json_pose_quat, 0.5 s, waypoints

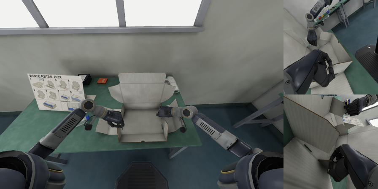R 481 -152 810, 51 0 -86, 2 100 0, 0, tips 16 37 105, 20 51 107, 7 45 63, -10 42 56, -22 41 51. L 361 150 861, -9 -7 -99, -5 100 -7, 0, tips 18 -37 106, 21 -51 108, 6 -43 73, -10 -40 65, -21 -39 59. Base. Head 0 48. Camera 109 1 1450, 67 0 -74, 0 -100 0
{"right": {"position": [0.481, -0.152, 0.810], "rotation": [0.263, 0.008, 0.965, 0.000], "gripper": 0.000, "thumb": [0.016, 0.037, 0.105], "index": [0.020, 0.051, 0.107], "middle": [0.007, 0.045, 0.063], "ring": [-0.010, 0.042, 0.056], "little": [-0.022, 0.041, 0.051]}, "left": {"position": [0.361, 0.150, 0.861], "rotation": [0.044, 0.022, -0.998, 0.034], "gripper": 0.000, "thumb": [0.018, -0.037, 0.106], "index": [0.021, -0.051, 0.108], "middle": [0.006, -0.043, 0.073], "ring": [-0.010, -0.040, 0.065], "little": [-0.021, -0.039, 0.059]}, "base": [0.000, 0.000, 0.000], "head": [0.001, 0.839]}

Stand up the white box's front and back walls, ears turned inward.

{"right": {"position": [0.481, -0.153, 0.802], "rotation": [0.259, 0.006, 0.966, -0.003], "thumb": [0.019, 0.052, 0.098], "index": [0.022, 0.037, 0.097], "little": [-0.021, 0.041, 0.051]}, "left": {"position": [0.396, 0.144, 0.849], "rotation": [0.079, 0.025, -0.997, 0.006], "thumb": [0.019, -0.052, 0.097], "index": [0.022, -0.036, 0.098], "middle": [0.006, -0.044, 0.067], "ring": [-0.010, -0.040, 0.059], "little": [-0.020, -0.040, 0.055]}}
